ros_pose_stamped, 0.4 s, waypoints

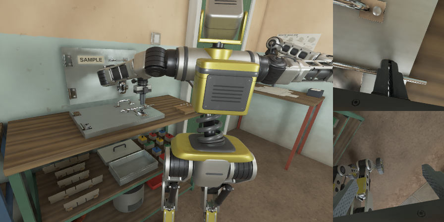R 292 -362 255, 0 0 -100, 0 -100 0, 110. L 459 321 50, 0 0 -100, 63 -78 0, 4. Base. Camera -603 198 415, 93 -4 -36, -2 -100 6
right_pose: {position: {x: 0.2922, y: -0.3618, z: 0.2545}, orientation: {x: 1.000, y: 0.001, z: 0.000, w: 0.000}}
right_gripper: {position: 0.1100}
left_pose: {position: {x: 0.4587, y: 0.3209, z: 0.0501}, orientation: {x: 0.943, y: 0.332, z: -0.001, w: 0.001}}
left_gripper: {position: 0.0036}
base: {forward: 0.0000, left: 0.0000, turn_left: 0.000}

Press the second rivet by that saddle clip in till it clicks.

left_pose: {position: {x: 0.4587, y: 0.3207, z: 0.0452}, orientation: {x: 0.943, y: 0.332, z: 0.000, w: 0.000}}
left_gripper: {position: 0.0001}
base: {forward: -0.0001, left: 0.0001, turn_left: 0.000}
